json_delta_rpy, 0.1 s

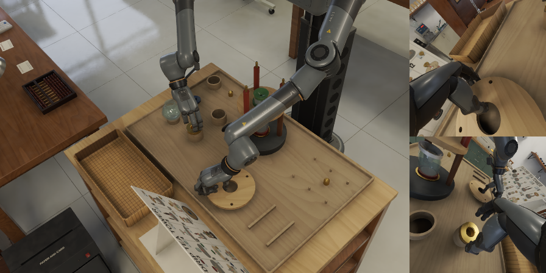R 615 39 100, 1 2 -100, 25 97 2, 71, tips 17 3 124, 28 91 125, 6 90 125, -13 40 67. L 710 289 34, 0 0 -100, -86 50 0, 54, tips 17 -11 124, 27 -81 125, 6 -81 124, -13 -40 66. Base. Camera 1092 943 1173, -33 -57 -75, -81 58 -9

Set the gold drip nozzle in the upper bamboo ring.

{"right": {"grip": 0.75}, "left": {"position": {"x": 0.2, "y": 0.0, "z": 1.7}, "grip": 0.38, "thumb": {"thumb_x": 0.8, "thumb_y": -3.4, "thumb_z": -1.9}, "index": {"index_x": 0.0, "index_y": 2.7, "index_z": -1.0}, "middle": {"middle_x": 0.0, "middle_y": 2.1, "middle_z": -0.9}}}
